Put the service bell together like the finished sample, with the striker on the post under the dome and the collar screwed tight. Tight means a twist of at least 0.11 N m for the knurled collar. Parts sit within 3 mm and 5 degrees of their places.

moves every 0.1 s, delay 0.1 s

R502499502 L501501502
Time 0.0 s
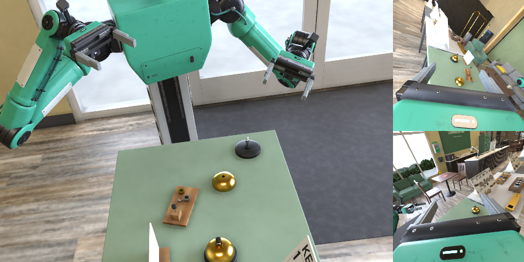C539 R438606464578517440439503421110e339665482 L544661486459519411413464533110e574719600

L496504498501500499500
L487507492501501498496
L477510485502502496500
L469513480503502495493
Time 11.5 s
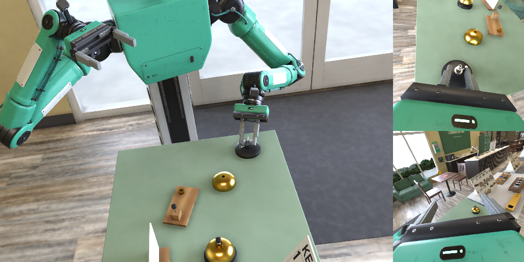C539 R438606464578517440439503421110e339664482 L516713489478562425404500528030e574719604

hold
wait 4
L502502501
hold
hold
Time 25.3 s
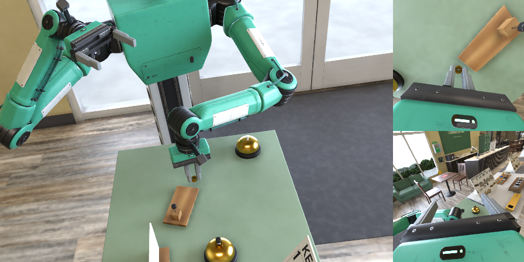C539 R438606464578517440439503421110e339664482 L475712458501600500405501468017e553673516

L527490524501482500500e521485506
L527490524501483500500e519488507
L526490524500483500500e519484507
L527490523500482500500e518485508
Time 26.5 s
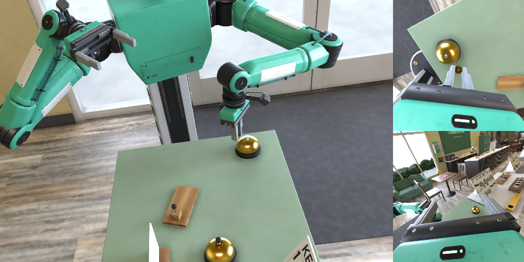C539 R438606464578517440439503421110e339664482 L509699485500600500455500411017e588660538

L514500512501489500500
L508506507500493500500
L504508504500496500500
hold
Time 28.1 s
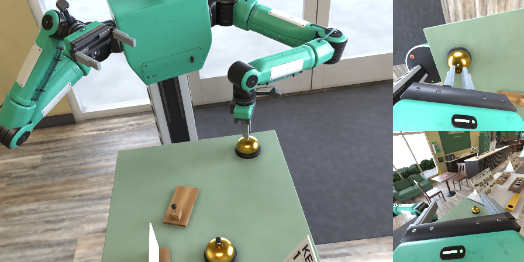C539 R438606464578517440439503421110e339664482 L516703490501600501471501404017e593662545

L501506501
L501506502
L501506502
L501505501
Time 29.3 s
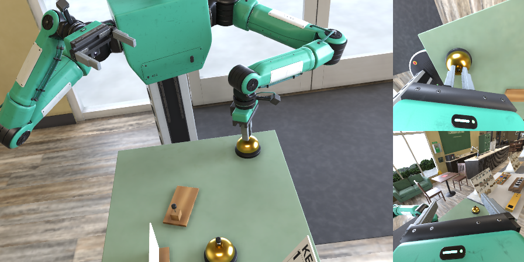C539 R438606464578517440439503421110e339664482 L516706490501600500453500412017e594663546

L501503501500552500500
L501503501500553500500e494490487
L500503501500553500500
L500503500500553500500
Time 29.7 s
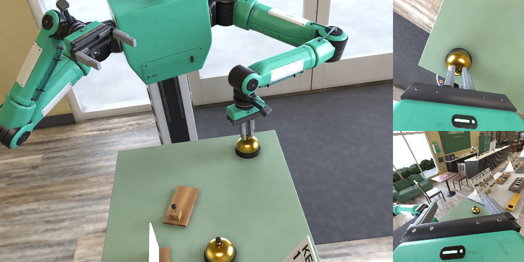C539 R438606464578517440439503421110e339664482 L516706491501600500405501467017e594660546

L500503500500553500500
L501503501500552500500
L501503501500552500500
L501503501500553500500
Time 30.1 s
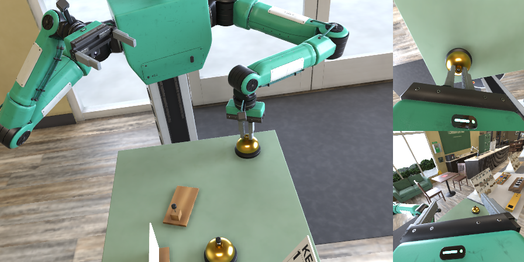C539 R438606464578517440439503421110e339664482 L516706490501600500410501544017e595657545

L501503501500553500500
L500503501500553500500
L500503501500553500500e493492487
L500503502500553500500
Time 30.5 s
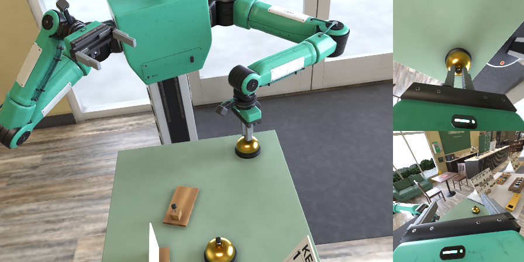C539 R438606464578517440439503421110e339664482 L516706490501600500468501595017e595655545

L501503502501553500500
L501503502501553500500
L501503502500553500500
L501503502500553500500
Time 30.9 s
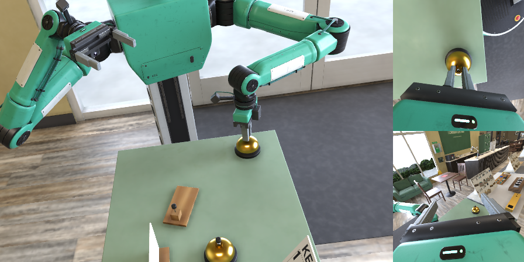C539 R438606464578517440439503421110e339664482 L516706490501600500545499589017e595652545

L501503502500553500500
L501503502500553500500e492493487
L501503502500553500500
L501502502500552500500
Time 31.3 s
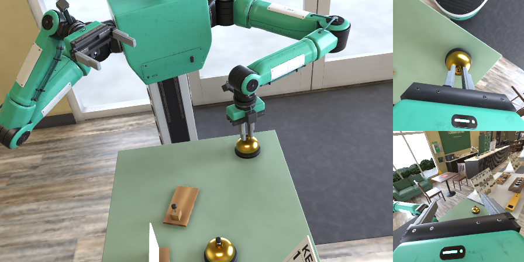C539 R438606464578517440439503421110e339664482 L516706490501600500598499521017e595650545

L501502502501552499500
L501501502500551499500
L501501502500542500500
L501501502500530500515
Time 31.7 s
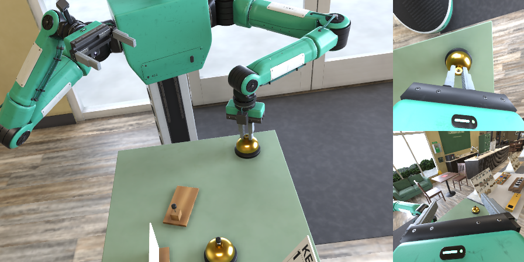C539 R438606464578517440439503421110e339664482 L516706490501600500585499448017e595649545

L501500501500516500510
hold
L501501501
L501501501500497500500
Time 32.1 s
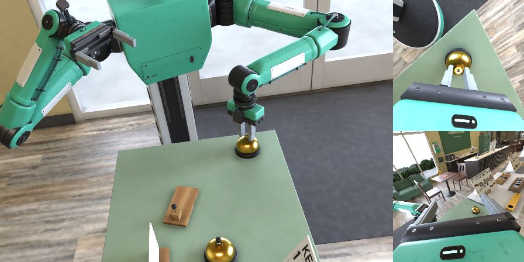C539 R438606464578517440439503421110e339664482 L516706490501600500573500431027e595648545

L501501502500487500500
L501501501500474500500
L501501501500461500500e492500488
L501500501500453500500
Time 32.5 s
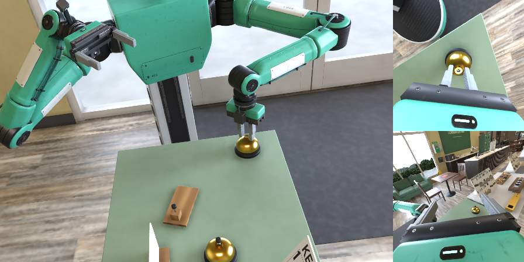C539 R438606464578517440439503421110e339664482 L516706490501600500585499447027e595649545

L501500502500449500500
L501501502500448500500
L501501501499448500500
L501501501499449500500e492502488
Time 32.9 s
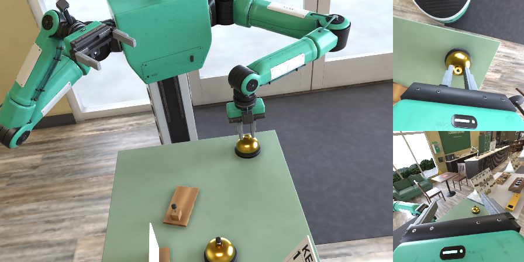C539 R438606464578517440439503421110e338664482 L516706490501600500596499528027e595651545

L501501501500449500500
L501500501500449501500
L500501501500448501500
L501501502500448500500
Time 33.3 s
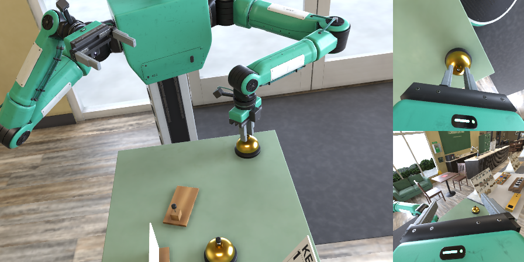C539 R438606464578517440439503421110e339664482 L516706490501600500557499582027e595652545

L501501501500449500500
L501501501499449500500e492501488
L501501501500449500500
L501500501500449500500
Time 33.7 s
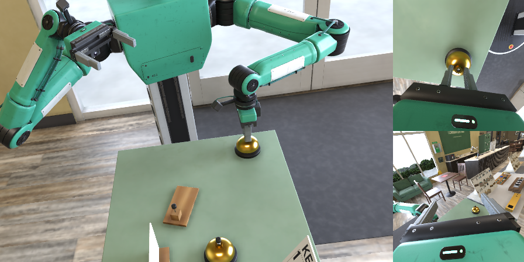C539 R438606464578517440439503421110e339664482 L516706490501600500473500596027e595654545

L501501501500448500500
L501501502499449500500
L501500501499448500500
L501501501500449500500
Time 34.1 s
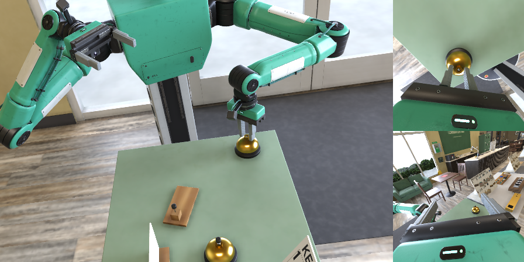C539 R438606464578517440439503421110e339664482 L516706490501600500413501549027e595657546

L500501501500449500500
L500501501500448500500e492502488
L501501502500449500500
L501501502500448500500
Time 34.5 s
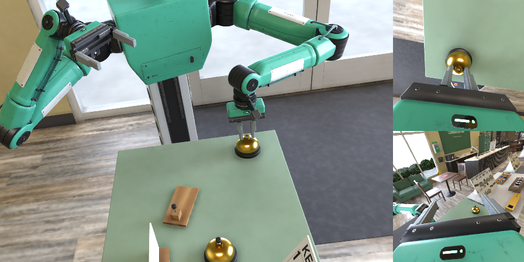C539 R438606464578517440439503421110e339664482 L516706490501600500404501474027e594659546

L501501501500449500500
L501500501500449500500
L501501501500449500500
L500501501499451500500
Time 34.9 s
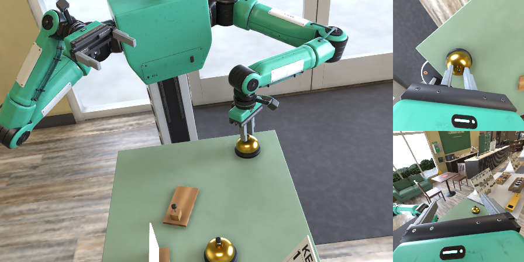C539 R438606464578517440439503421110e339664482 L516706491501600501442501419027e594661546

L501501501500459500500
L501501502500470500500
L501501501500484500500
hold
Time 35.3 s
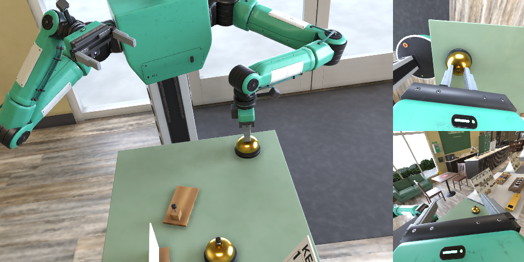C539 R438606464578517440439503421110e339664482 L516706491501600500502500400027e593664546

hold
hold
L500500502500500500481
hold
L501501501
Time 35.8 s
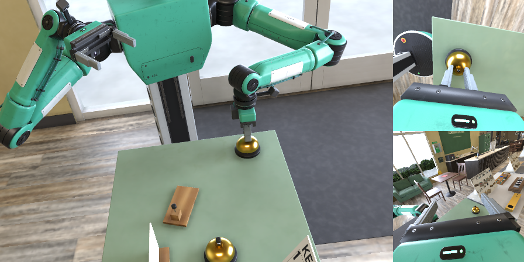C539 R438606464578517440439503421110e339664482 L516706491501600501503501400022e593664546

hold
L501501501499507500500
L501502501500520500500
L501502501500533500500
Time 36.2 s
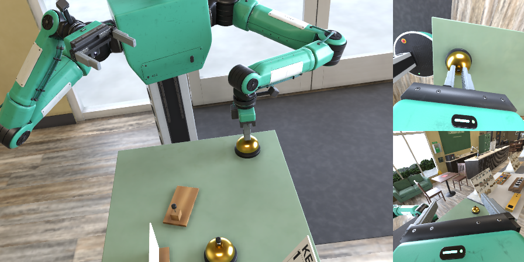C539 R438606464578517440439503421110e339664482 L516706491501600500499500400017e593664546

L501503501500543500500e495491488
L501503501500549500500
L501503501500552500500
L501504501500552500500
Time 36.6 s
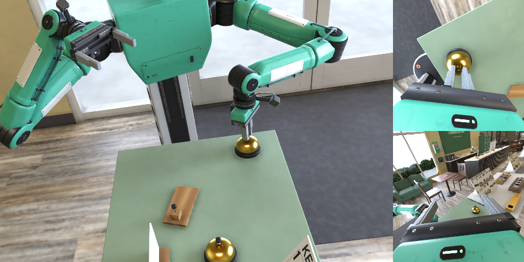C539 R438606464578517440439503421110e339664482 L516706490501600500435501424017e594660546

L501504502500552500500
L501504502500552500500
L502504502500552500500
L502504502500551500500
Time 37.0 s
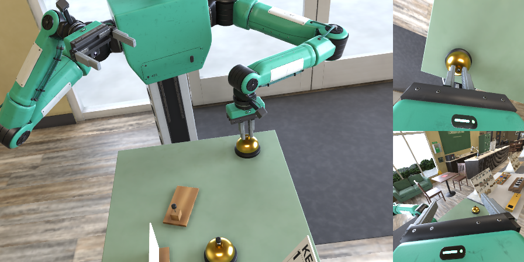C539 R438606464578517440439503421110e339664482 L516706490501600500401501483017e594658546

L502504502500551500500
L502504502501551500500
L502504502501552499500e493492486
L502504502500552499500e494490487
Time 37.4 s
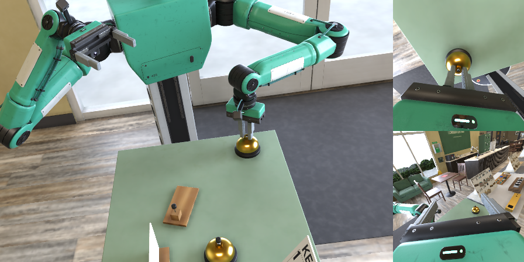C539 R438606464578517440439503421110e339664482 L516706490500600500418500557017e595657546

L502504501500552500500
L502504501500551500500
L502504501500551500500
L502504501500552500500
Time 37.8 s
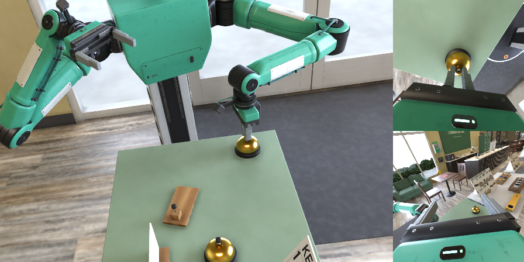C539 R438606464578517440439503421110e339664482 L516706491501600500491500600017e595653545

L503504501500552500500
L503504501500551500500
L502504501500551499500
L502504501500552499500
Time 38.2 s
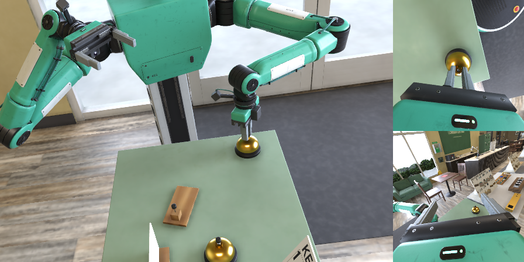C539 R438606464578517440439503421110e339664482 L516706491500600500556499583017e595652545

L502504501500552500500e492493487
L502503501500551500500
L502503501500552500500
L501502501500552500500
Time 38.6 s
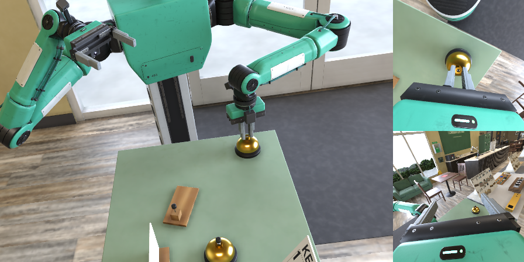C539 R438606464578517440439503421110e339664482 L516706491501600500598499519017e596649545

L501502501500551500500
L501502501500546500500
L501501501500535500500
L501501501500522500515
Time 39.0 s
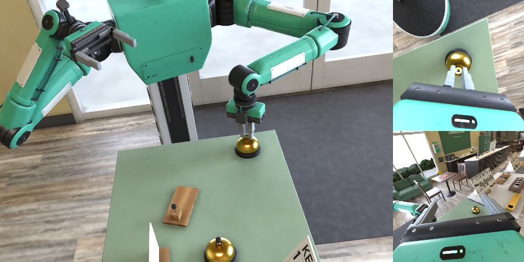C539 R438606464578517440439503421110e339664482 L516706491501600500581499442017e596648545

L501501501500510500510
hold
hold
L501501501500493500500
